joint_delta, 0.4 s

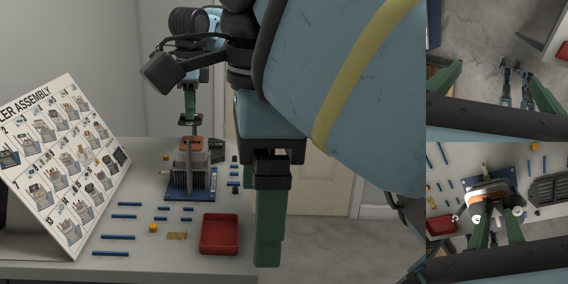R joints 121 49 -80 98 96 -104 53, 514 -271 191, 1 0 -100, -4 -100 0, 25. L joints 130 57 -71 113 -69 115 -118, 411 287 281, 0 0 -100, 0 -100 0, 110. Torso joints 419. Base. Camera 452 575 471, 1 -92 -39, -100 -1 0

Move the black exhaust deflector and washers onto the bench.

R500551512460488479408475 B500500500
